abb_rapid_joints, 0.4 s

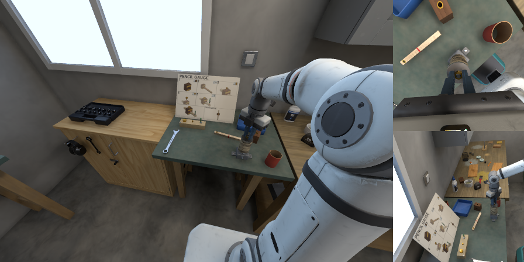R joints -3 6 108 0 67 -135, 492 18 146, 0 -1 -100, -68 -74 0, 16. Torso joints 398. Camera 7 166 559, 74 15 -65, 20 -98 0
MoveAbsJ [-2.6,5.8,107.7,-0.4,66.6,-134.7], vmax, fine, tool0;
g_MoveTo 16.0;
Set_torso [398.5];

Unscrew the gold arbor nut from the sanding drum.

MoveAbsJ [-2.6,6.1,107.3,-0.3,67.2,-167.8], vmax, fine, tool0;
g_MoveTo 31.1;
